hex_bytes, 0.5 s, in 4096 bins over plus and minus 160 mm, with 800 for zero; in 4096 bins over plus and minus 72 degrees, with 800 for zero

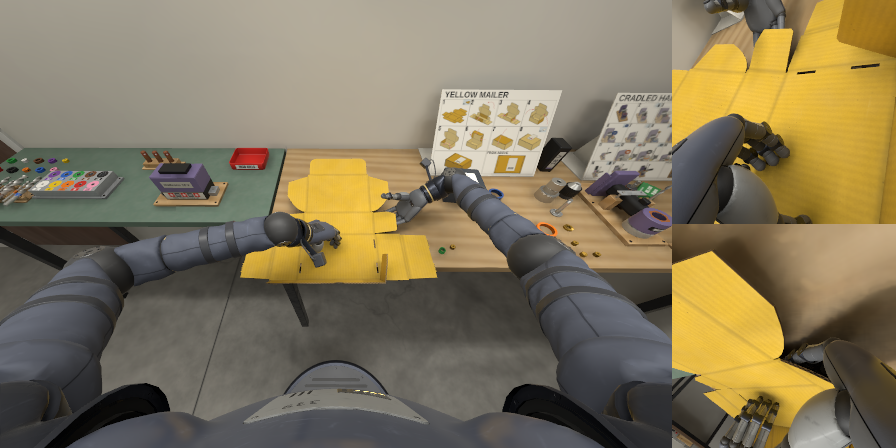R 135 518 468, -96 -8 -27, -11 99 7, 96, tips 15 -12 123, 21 107 123, 5 109 125, -13 109 121, -28 102 103. L -31 574 346, 0 100 0, -72 0 -70, 59, tips 15 -9 125, 21 -84 125, 5 -83 124, -13 -85 122, -27 -84 111. Base. Head 0 52. Camera 1454, 0 79 62, 100 0 0

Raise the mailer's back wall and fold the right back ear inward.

7A780383E7817D172B0008008008007F87D68057F87E38018017EF8027FD8107FE8008008008008008005B48008008007FF7F28047F67E37FF800800800800800800800800800800800
